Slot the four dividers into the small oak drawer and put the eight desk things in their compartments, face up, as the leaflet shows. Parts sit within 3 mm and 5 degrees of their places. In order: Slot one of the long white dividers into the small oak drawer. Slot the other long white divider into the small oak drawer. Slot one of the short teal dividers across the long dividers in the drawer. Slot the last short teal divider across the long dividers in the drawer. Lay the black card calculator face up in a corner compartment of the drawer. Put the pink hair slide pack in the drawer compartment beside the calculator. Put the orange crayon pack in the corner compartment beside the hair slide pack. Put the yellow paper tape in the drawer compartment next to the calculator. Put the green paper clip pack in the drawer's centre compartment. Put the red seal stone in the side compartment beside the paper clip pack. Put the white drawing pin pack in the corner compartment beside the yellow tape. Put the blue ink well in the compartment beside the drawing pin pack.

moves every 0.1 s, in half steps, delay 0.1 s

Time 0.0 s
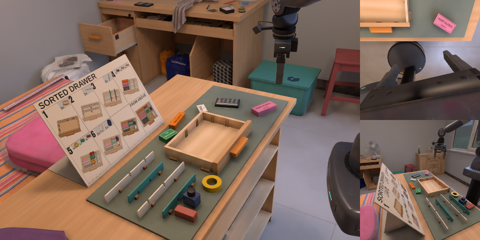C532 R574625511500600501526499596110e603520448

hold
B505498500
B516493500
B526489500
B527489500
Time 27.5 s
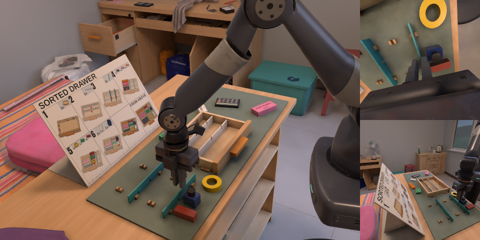C532 R488667432500600500585500447010e541543429

R502498501
hold
hold
R502504501
R502510501
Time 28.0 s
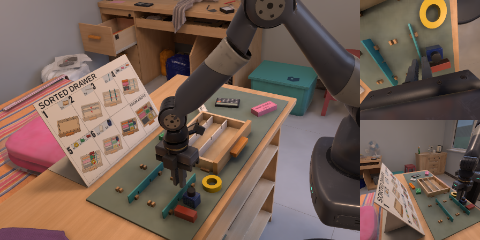C532 R488667432500600500585500447010e541543430

R503518500
R503524500
R502528501
R502528501
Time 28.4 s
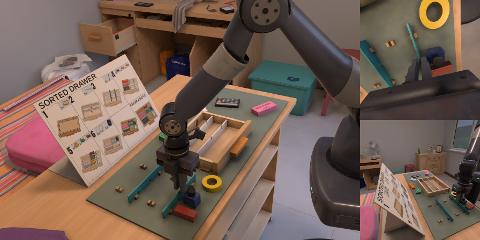C532 R488672432500600500585500447010e539545430

R502520501
R501512498
hold
R502500501
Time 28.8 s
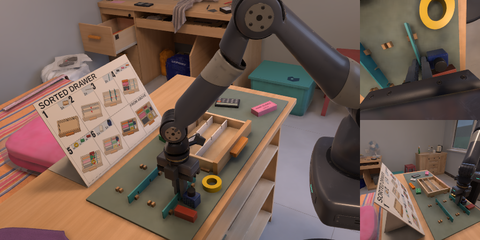C532 R488676432500600500585500447010e536549430

R502498501500498500490
hold
hold
hold
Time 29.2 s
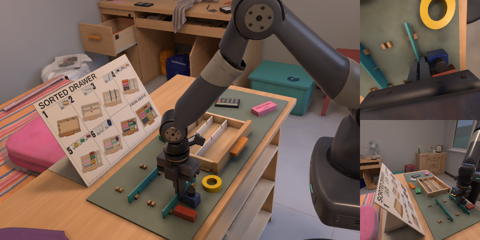C532 R488676432500600500585500447003e536549430

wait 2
R502490501
R502478501
R502460501
R502444501
R503438503
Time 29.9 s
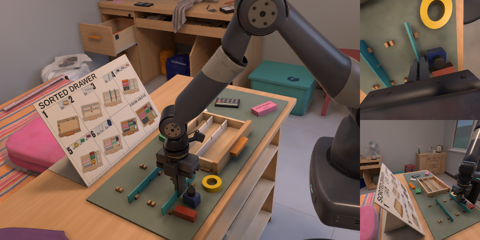C532 R488672432500600500585500447003e538546430

R505442507500496500500
R511454527500482500500
R519470552500464500500
R531488585500442500500
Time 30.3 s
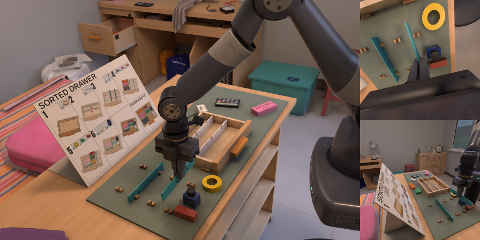C532 R489659436499600500590500456003e547538432

R540496608500424500500
R547498625500412500500
R548498630500408500500
R548500633502406501500
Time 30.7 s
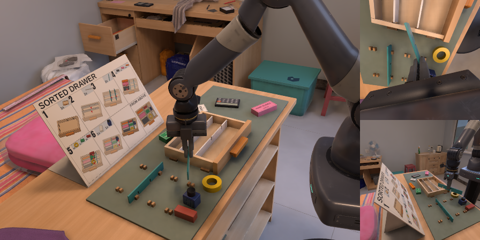C532 R497658457500600499600500504003e550536442

R548500630503408500500
R545500621503414500500
R537502603503426500500
R527510574502446501500
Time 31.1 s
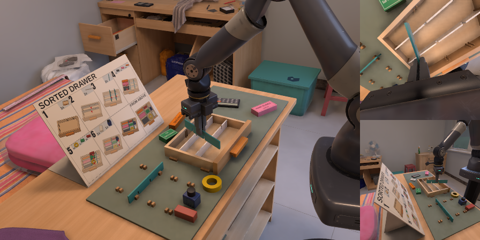C532 R508658488500600500570500571003e556538459

R517520545500468500500
R506520521501484498500
R502516504
R501508498
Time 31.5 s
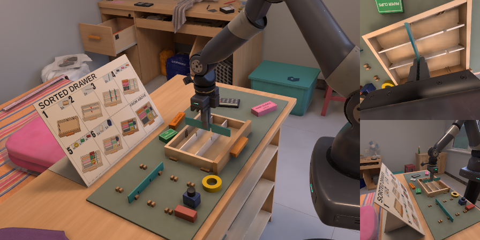C532 R511662496501600500553499585003e555541464

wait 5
R501500498
hold
hold
hold
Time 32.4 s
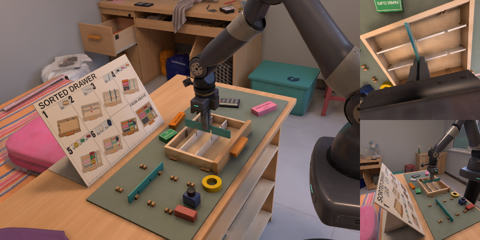C532 R511663496501600500553499585003e555541464

hold
R500500500
R500504500500500503500
R503506500
R503508500
R500510500
R500510500
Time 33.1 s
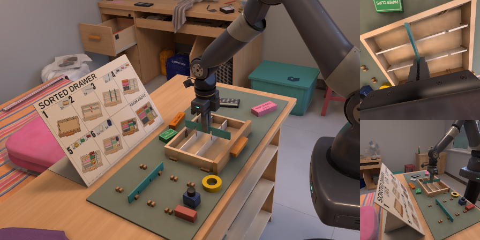C532 R511665496499600500553500585003e554542464

R503508500
R503508500
R500510500
R500510500
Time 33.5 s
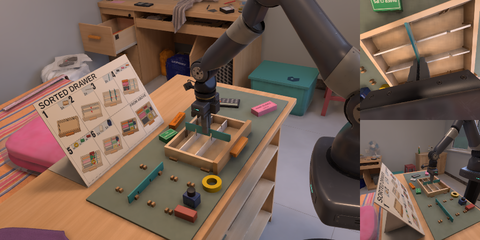C532 R511667496499600501553500585003e553543465

R501508498
R503508500
R503510500
R503510500
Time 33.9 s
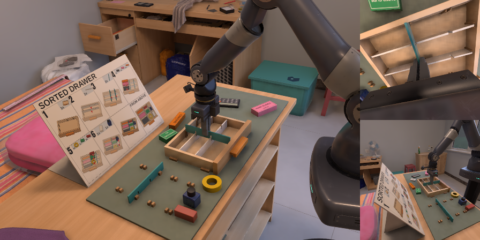C532 R511669496499600501553500585003e552544466

R501508498
R500508500
R500510500
R503510500
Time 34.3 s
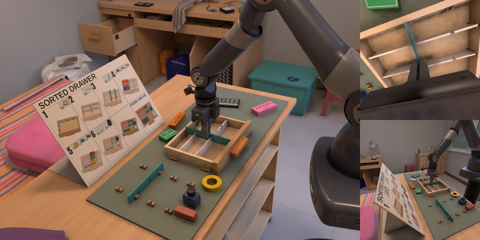C532 R510672496499600501553500585003e551546467

R503510500
R501508498
R500508500
R500506500
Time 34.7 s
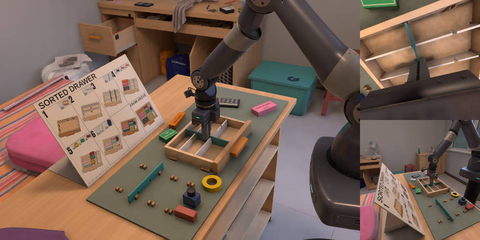C532 R511674496499600500553500585003e550547467

R503504500
R503502500500500500500
hold
hold
R500498500
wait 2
R503500500
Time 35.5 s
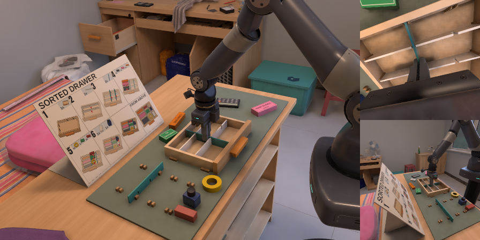C532 R510675496500600500553500585003e550548467

R503500500500500500510
R503498500500500500509
hold
hold
hold
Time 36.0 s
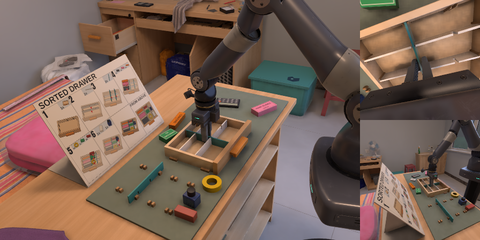C532 R511674496500600500553500585012e550548467

hold
R501492498
R501484498
R501468498
R500454500
R495452496500496500500
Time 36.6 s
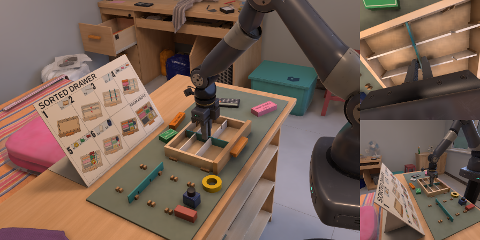C532 R511671496500600500553500585012e552545466

R489458485500488500500
R468474466500470500500
R447488445500450500508
R429496426500434500500
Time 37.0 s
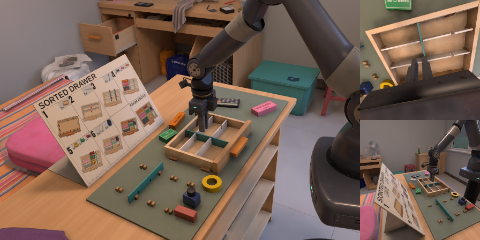C532 R507662492500600500543500590012e553541461

R416498413500422500500
R409500406500414500500
R407500405499414502500
R407500402499412502500
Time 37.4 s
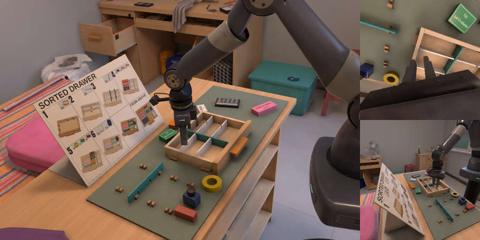C532 R489662474500600501487499599020e544545451

R410500405500414500500
R420500415500424500500
R432502428499436502500
R453512450499454502500
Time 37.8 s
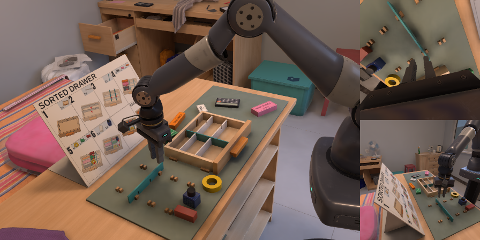C532 R467662452501600501427500568020e533555438

R472520471499472502500
R489518488499488502500
R498514496
hold
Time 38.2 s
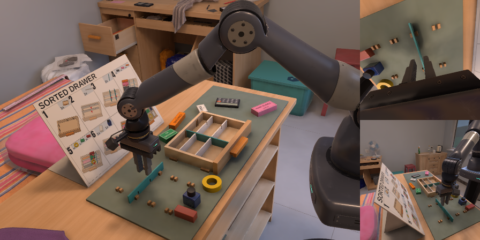C532 R462666446500600501415500553020e529559436

R502502501
hold
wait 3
R503498503
hold
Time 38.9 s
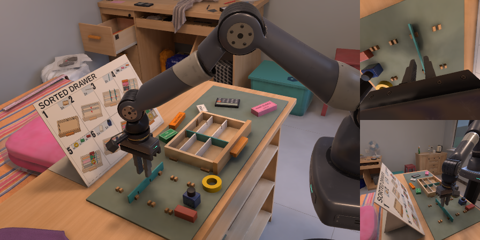C532 R462667446500600500415500553020e529559437

hold
hold
R502502501
R502508501
R503518500
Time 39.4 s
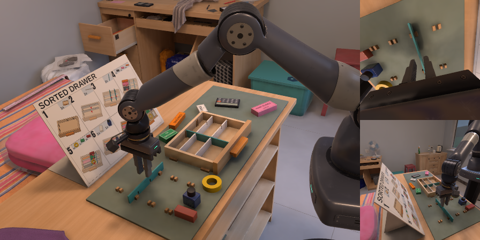C532 R462667446500600500415500553020e529560437

R501524498
R500528500
R502528501
R503520500
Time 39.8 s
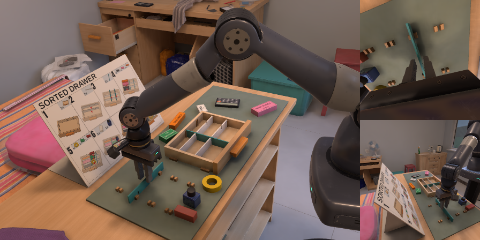C532 R461674446500600500415500553020e527564437

R503512500
hold
hold
R502498501502500501480
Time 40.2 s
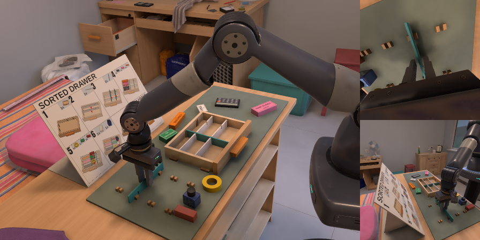C532 R462676446500600500415500553020e526565437

hold
hold
hold
hold
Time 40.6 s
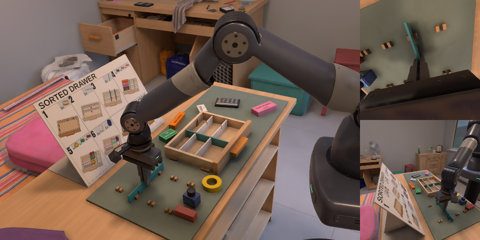C532 R462676446499600501415499553004e526564437

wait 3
R502490501
R502480501
R503464500
R503450500
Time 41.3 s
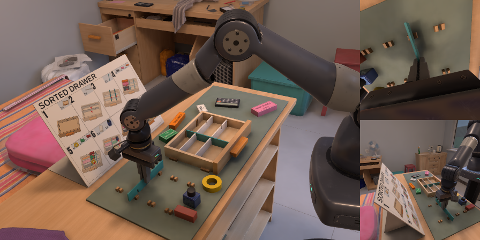C532 R462673446500600501415499553003e527563437

R500440500
R503440503498502499500
R514454514498510499500
R529468531500520500500
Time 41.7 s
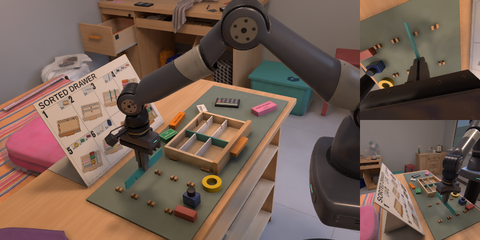C532 R463660447500600501417499556003e532555437

R549482554500534500500
R568492575500548500500
R579498589500560500500
R587498595500566500500
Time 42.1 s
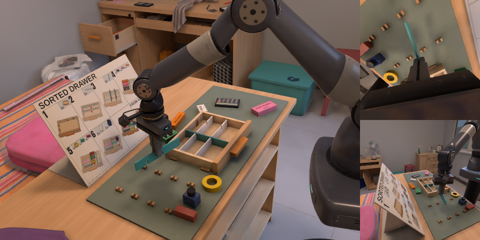C532 R474658460499600501436499577003e537549442

R590498598500566500500
R590498601501566498500
R589498600501566498500
R590498598500566500500
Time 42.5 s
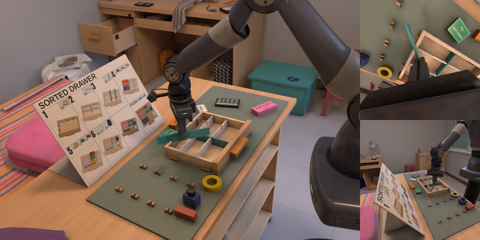C532 R493658482500600501482499598003e547543453

R590498598500568500500
R587498595501566498500
R578500585501558498500
R565502572501548498500
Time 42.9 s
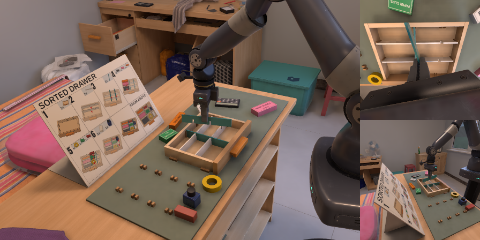C532 R514658505500600500537500593003e559540467

R546512548501532498500
R527520527500518500500
R513520513500510500500
R505514504
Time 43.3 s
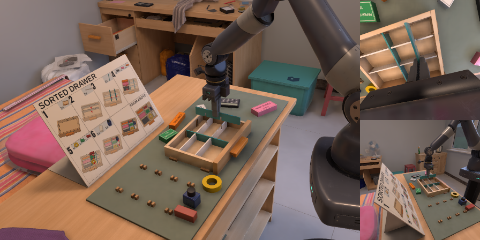C532 R521662513500600500553500585003e561542472

R501506498
hold
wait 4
R498500499
hold
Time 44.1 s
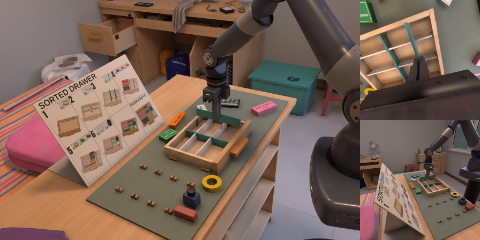C532 R521663513500600500553500585003e561542473

hold
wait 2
R503502500
R503504500
R501506498
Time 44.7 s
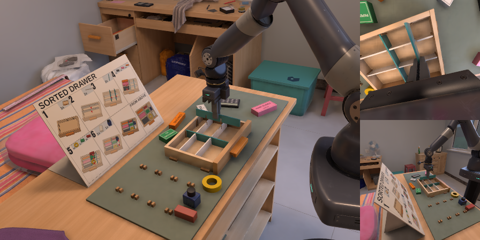C532 R521663513500600500553500585003e560543473

R501508498
R501510498
R500510500
R500508500
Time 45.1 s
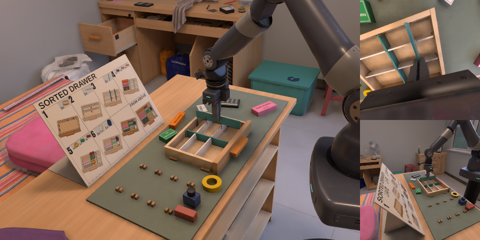C532 R521665513500600500553500585003e560544473

R503508500
R503508500
R501510498
R500510500
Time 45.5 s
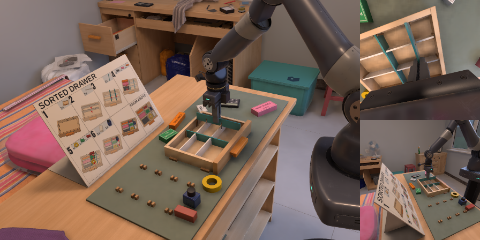C532 R521667513500600500553500585003e559545474

R501510498
R501508498
R501508498
R500510500
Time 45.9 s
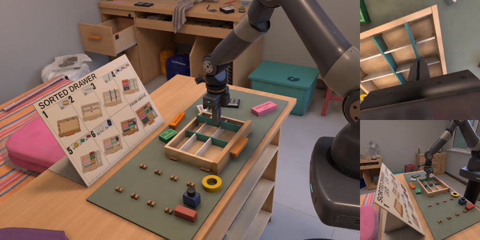C532 R521670513500600500553500585003e558547475

R502510501
R503510500
R501508498
R501510498
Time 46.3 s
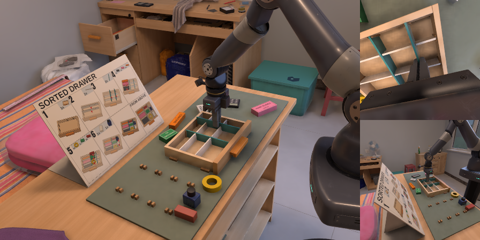C532 R521672513500600500553500585003e557548476

R501510498
R501508498
R501506498
hold
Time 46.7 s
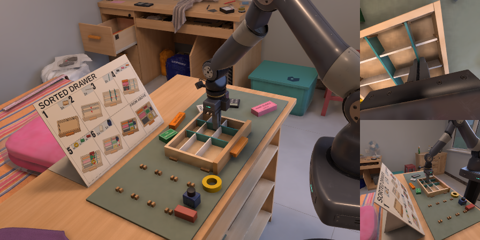C532 R521674513500600500553500585003e556549477

hold
R501498498
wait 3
R500500500500500500510
R500500500500500500509
hold
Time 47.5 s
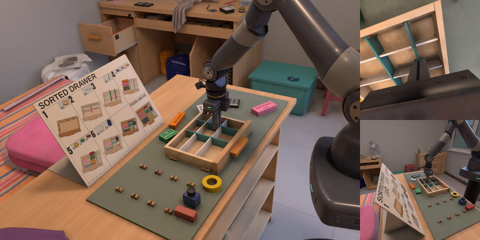C532 R521675513500600500553499585010e556549477

hold
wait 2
R503490500
R503480500
R502464501502500501500
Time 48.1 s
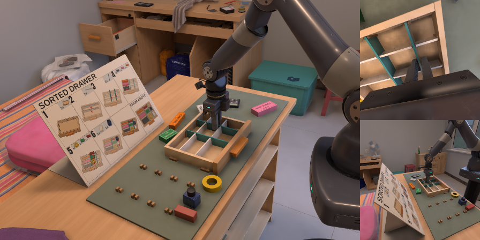C532 R521674513500600500553500585012e556549476

R502452501
R501450508500498500500
R502460523500496500540
R505476554500492500540
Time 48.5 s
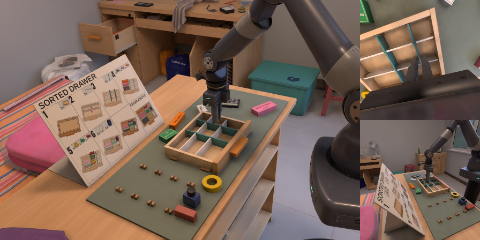C532 R521664514500600501552499585013e561543474

R508492584500486500540
R510500610500482500540
R512500627500480500539
R513500635500480500500
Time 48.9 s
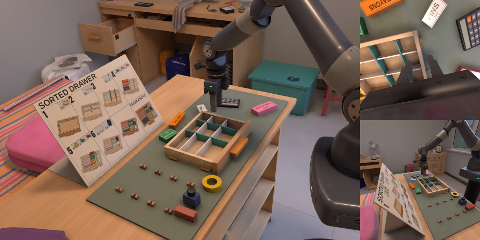C532 R523662534500600501542499591049e563552485

R512502632500480500500
R511510613502482501500
R510518589502484501500
R507528555503490500500
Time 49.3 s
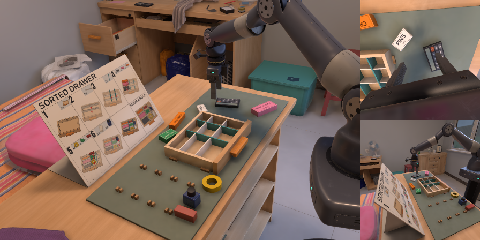C532 R525663561500600500529500596074e564569498

R501534527503496500500
R501528508
R502518501
R501508498
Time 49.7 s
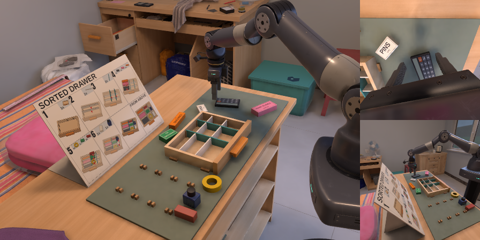C532 R525669567500600500526500597074e563576501

hold
R500498497
hold
hold
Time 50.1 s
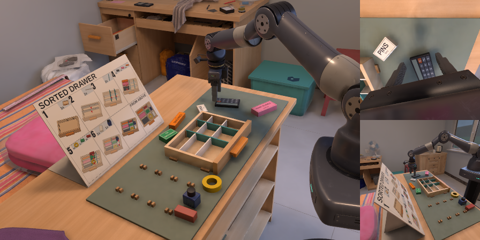C532 R525671567500600501526499597074e563576501

hold
R501502498
R501506498
R501514498
R500518500
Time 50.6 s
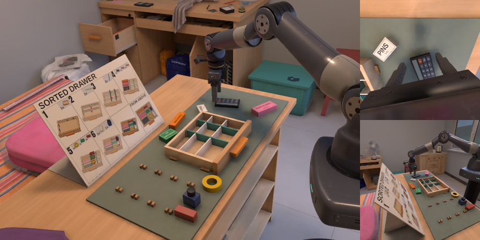C532 R525671567500600501526499597074e563577501

R501522498
R501522498
R501516498
R501508498
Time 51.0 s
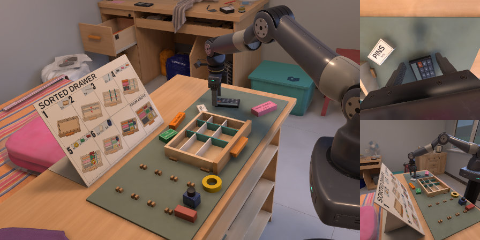C532 R525677567500600501526499597074e563581502

hold
hold
R500498497500500500480
hold
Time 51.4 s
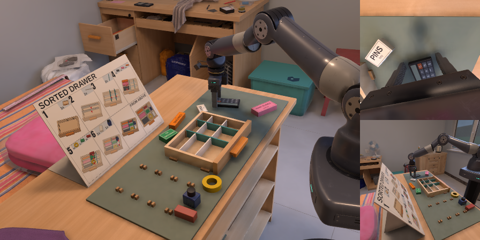C532 R525678567500600501526499597074e563581502

hold
hold
hold
hold
